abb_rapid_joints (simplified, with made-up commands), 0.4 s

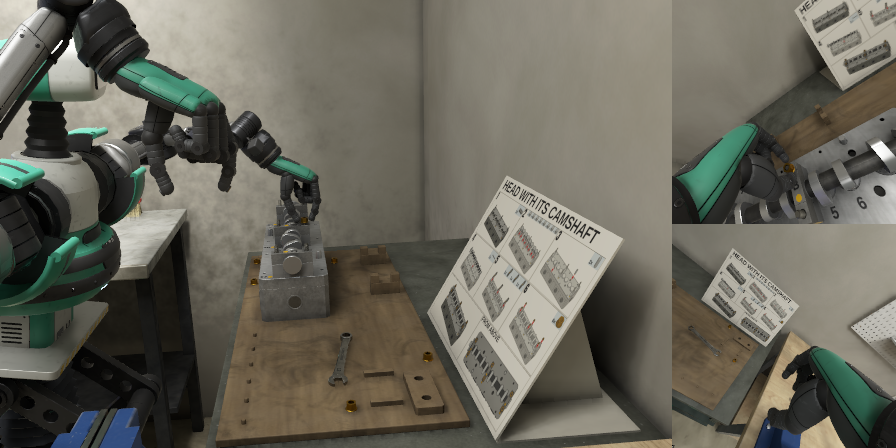R joints 117 87 -51 120 -81 107 -147, 347 -346 1216, 0 0 -100, 100 1 0, 30, tips 15 16 125, 15 78 126, 6 44 74, -10 40 66, -22 39 59. L joints 137 84 -116 132 69 -73 57, 461 278 1013, 5 -1 -100, -99 -10 -5, 7, tips 16 -31 124, 15 -63 126, 7 -44 68, -10 -41 60, -22 -40 55. Torso joints 218. Base. Camera 466 -1036 1341, 5 97 -26, 100 -6 -5
T_ROB_R: MoveAbsJ [117.0,87.0,-51.4,119.9,-80.7,107.4,-146.5], v10, fine, tool0;
T_ROB_R: g_MoveTo 30.2;
T_ROB_R: Set_thumb [14.7,15.5,124.6];
T_ROB_R: Set_index [15.0,77.8,125.7];
T_ROB_R: Set_middle [6.2,43.7,73.9];
T_ROB_R: Set_ring [-9.8,40.2,65.8];
T_ROB_R: Set_little [-21.5,39.2,59.5];
T_ROB_L: MoveAbsJ [137.1,83.5,-115.5,132.1,69.2,-72.8,57.3], v10, fine, tool0;
T_ROB_L: g_MoveTo 7.3;
T_ROB_L: Set_thumb [15.6,-31.1,124.4];
T_ROB_L: Set_index [15.5,-63.0,125.6];
T_ROB_L: Set_middle [6.6,-43.8,67.7];
T_ROB_L: Set_ring [-9.7,-41.3,60.2];
T_ROB_L: Set_little [-21.7,-39.5,54.8];
Set_torso [217.6];
Set_base [0.0,0.0,0.0];

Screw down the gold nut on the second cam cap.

T_ROB_R: MoveAbsJ [117.1,86.8,-51.3,119.7,-80.7,107.5,-146.5], v10, fine, tool0;
T_ROB_R: g_MoveTo 30.4;
T_ROB_R: Set_thumb [14.7,15.6,124.6];
T_ROB_R: Set_middle [6.1,44.0,74.1];
T_ROB_R: Set_ring [-9.8,40.2,66.0];
T_ROB_R: Set_little [-21.4,39.3,59.5];
T_ROB_L: MoveAbsJ [136.4,57.7,-118.0,123.1,74.2,-104.3,118.7], v300, fine, tool0;
T_ROB_L: g_MoveTo 7.0;
T_ROB_L: Set_thumb [16.1,-31.0,124.3];
T_ROB_L: Set_index [15.4,-63.0,125.6];
T_ROB_L: Set_middle [6.7,-43.5,73.9];
T_ROB_L: Set_ring [-9.8,-39.3,64.2];
T_ROB_L: Set_little [-20.7,-39.5,58.8];
